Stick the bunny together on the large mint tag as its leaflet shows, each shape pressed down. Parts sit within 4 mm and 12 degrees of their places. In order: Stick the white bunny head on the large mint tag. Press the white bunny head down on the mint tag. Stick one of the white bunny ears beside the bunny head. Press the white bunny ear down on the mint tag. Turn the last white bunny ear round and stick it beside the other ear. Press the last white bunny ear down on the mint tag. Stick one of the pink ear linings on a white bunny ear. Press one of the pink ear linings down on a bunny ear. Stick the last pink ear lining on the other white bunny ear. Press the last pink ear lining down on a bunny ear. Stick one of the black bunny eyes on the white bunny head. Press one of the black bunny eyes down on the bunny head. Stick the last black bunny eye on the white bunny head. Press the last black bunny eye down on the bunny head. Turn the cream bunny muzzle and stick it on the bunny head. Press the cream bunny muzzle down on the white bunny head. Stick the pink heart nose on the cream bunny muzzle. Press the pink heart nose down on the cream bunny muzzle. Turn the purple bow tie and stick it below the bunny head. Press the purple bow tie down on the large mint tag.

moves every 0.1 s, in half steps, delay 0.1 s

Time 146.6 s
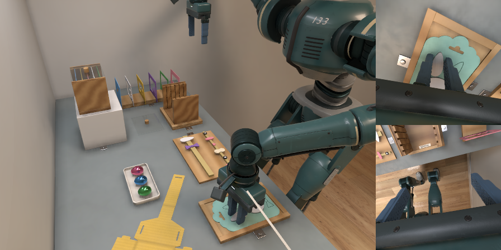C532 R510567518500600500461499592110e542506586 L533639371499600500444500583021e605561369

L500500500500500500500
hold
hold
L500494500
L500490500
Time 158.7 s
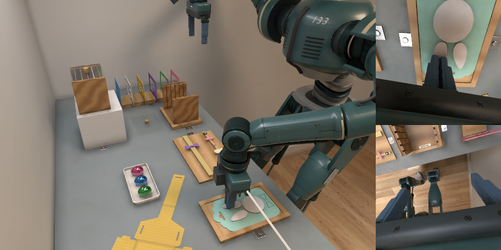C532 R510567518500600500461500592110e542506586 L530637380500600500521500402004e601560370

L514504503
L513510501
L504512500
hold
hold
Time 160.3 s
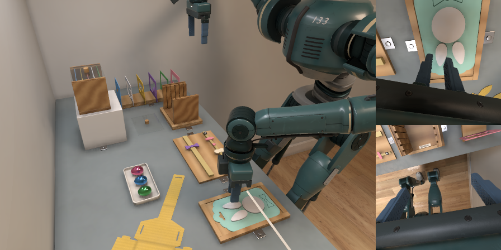C532 R510566518500600500461500592110e542506586 L532631382500600500500500400022e604558369

L501494532500574500500
L502498534500574500500e492494503
L502500534499574498500e490494504
L502500534500572500500e490496504
L504500536500572500500
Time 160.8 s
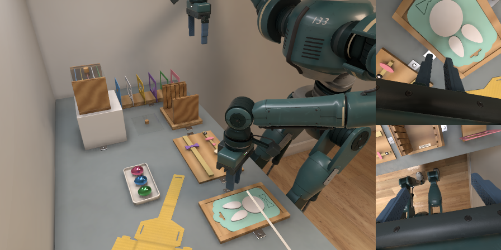C532 R510567518500600500461499592110e542506586 L532630391500600500437500422022e603557369

L504500533500574500500
L502500534500574500500
L502500534500574500500
L502500534498572501500
L502500534498572501500
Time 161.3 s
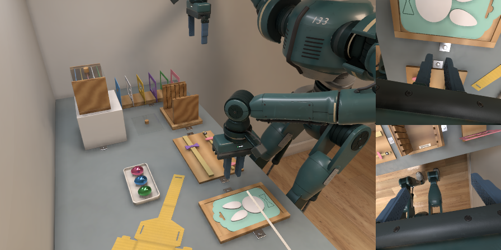C532 R510567518500600500461499592110e542506586 L533630400500600500402500478022e601557370

L502500534499574498500
L504500533499574498500e485494507
L502502534500574500500e484492508
L502500534500572500500
L504502533500572500500
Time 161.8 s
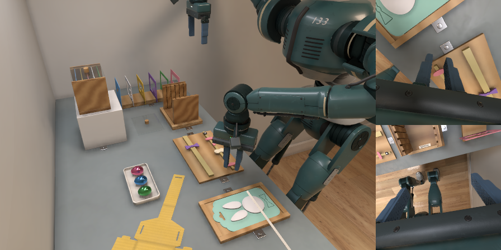C532 R510567518500600500461500592110e542506586 L534630409499600500410499544022e597556372

L502504534500574500500
L501506532499572498500
L501510532499564498500
L503512531500552500500
L503510519500530500500
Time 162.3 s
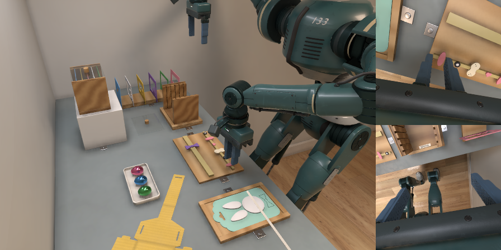C532 R510567518500600500461500592110e542506586 L535632418500600500454500589022e593557374

L502504506500512500500
L500500500
hold
L500500500
L500508500500498500500
L500516500
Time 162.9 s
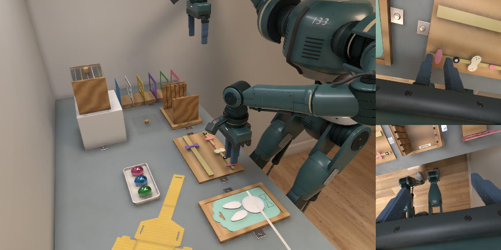C532 R510567518500600500461499592110e542506586 L535632420500600500462500592022e592557375

L500520500500498500500
L500518500
L500512500
L500508500
hold
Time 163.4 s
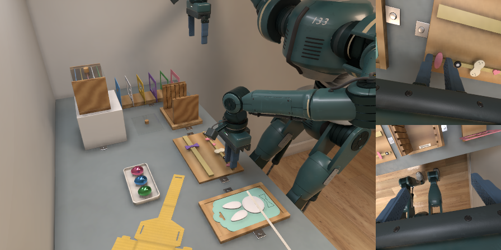C532 R510567518500600500461499592110e542506586 L535637420500600500461500592022e592559375

hold
hold
L500500500500500500488
hold
hold
hold
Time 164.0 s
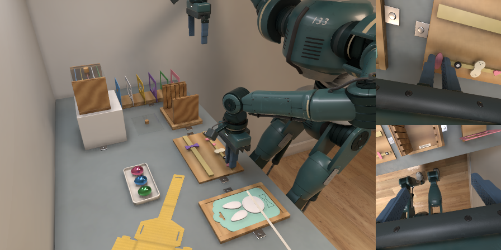C532 R510567518500600500461500592110e542506586 L535637420500600500461500592014e592560375

L501490497
L501474497500500500497
L502464480500496500500
L501468452500494500500
L500480422500490500500
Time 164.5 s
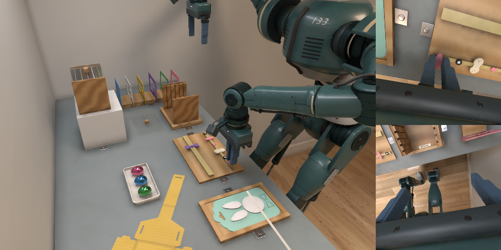C532 R510567518500600500461500592110e542506586 L535632417500600500459500591012e593557374

L499490401500488500500e544488477
L500498391500488500500e544494479
L499500387500488500500e537498484
L502502390500488500500e532500487
L501506397500490500500e521502492
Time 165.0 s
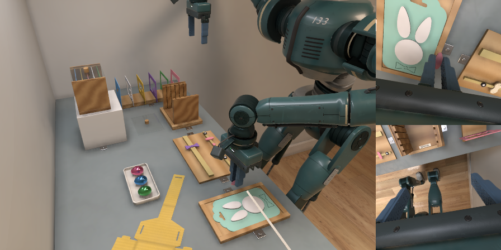C532 R510566518500600500461500592110e542506586 L535630389500600500450500587012e604555369

L502514416500492500500
L500522436500492500500
L500522462
L499512484
hold
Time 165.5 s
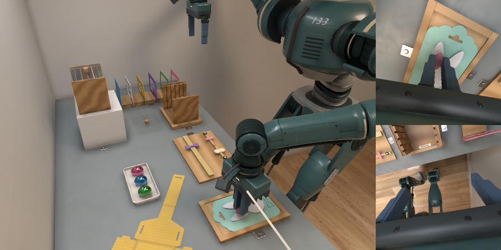C532 R510567518500600500461500592110e542506586 L535634373500600501445499583012e608557367

L500500500
hold
L498504501
L498510501500498500500
L497516499500496500500
L499514498
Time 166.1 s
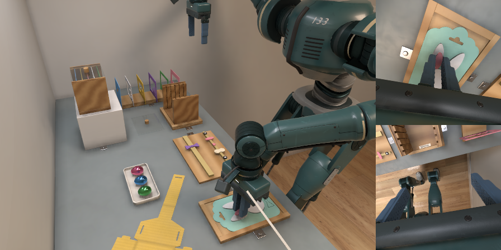C532 R510567518500600500461500592110e542506586 L535636372500600500444499583012e607558368

L500510500
L500506500
L500504500
hold
hold
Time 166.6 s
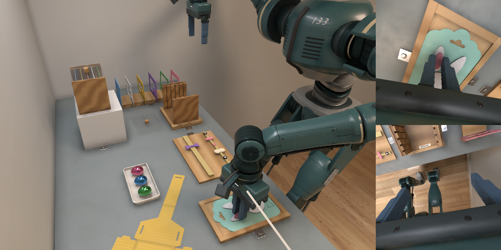C532 R510567518500600500461499592110e542506586 L535638372500600500443499582012e607559368

hold
L500500500500500500506
hold
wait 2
L500498500
L500492500
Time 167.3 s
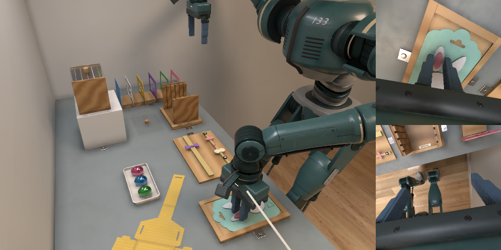C532 R510567518500600500461499592110e542506586 L535638372500600500443499582018e607559368

L500490500
hold
hold
hold
L500500500500500500489
hold
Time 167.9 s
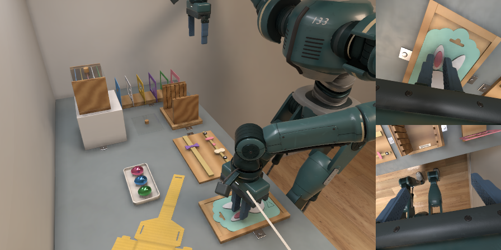C532 R510567518500600500461500592110e542506586 L535636372500600500443499582018e607558368

hold
hold
L500502500
L500506500
L500510500
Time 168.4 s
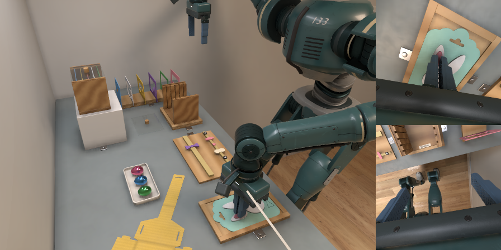C532 R510567518500600500461500592110e542506586 L535637372500600500443499582004e607558368

L500510500
L500508500
hold
L500500500
L500488500
L500482500
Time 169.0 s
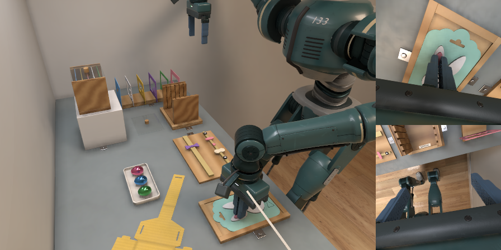C532 R510567518500600500461500592110e542506586 L535637372500600500443500582004e607559368

L501486502
hold
hold
hold
L498484515500502500517
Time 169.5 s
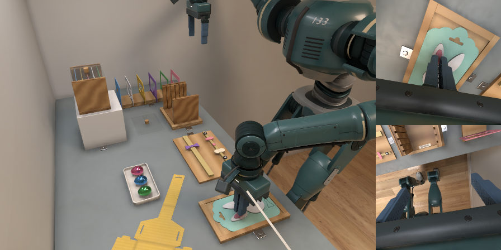C532 R510567518500600500461500592110e542506586 L535635372500600500443499582004e607558368

L495472534500504500500
L489472557500504500500
L486484575500506500500
L484492591500506500500
L483498601500508500500e455492519
